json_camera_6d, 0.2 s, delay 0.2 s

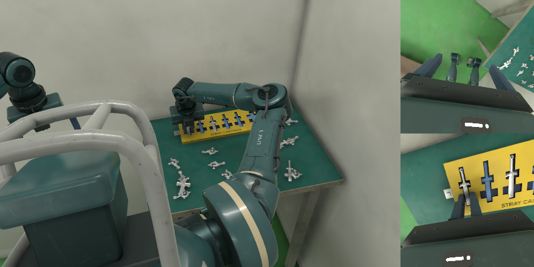R -43 -14 1106, 2 57 82, 98 -17 9, 13. L -359 23 753, 7 72 69, 89 -36 28, 110. Base. Camera 773, -7 -72 -69
{"right": {"position": [-0.043, -0.014, 1.106], "rotation": [-0.198, -0.800, 0.566, 0.980, -0.175, 0.095], "gripper": 0.013}, "left": {"position": [-0.359, 0.023, 0.753], "rotation": [-0.451, -0.594, 0.666, 0.890, -0.357, 0.284], "gripper": 0.110}, "base": [0.000, 0.000, 0.000]}

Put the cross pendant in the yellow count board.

{"right": {"position": [-0.046, -0.015, 1.072], "rotation": [-0.162, -0.808, 0.566, 0.986, -0.151, 0.066], "gripper": 0.028}, "left": {"position": [-0.359, 0.023, 0.753], "rotation": [-0.451, -0.594, 0.666, 0.890, -0.357, 0.284], "gripper": 0.110}, "base": [0.000, 0.000, 0.000]}
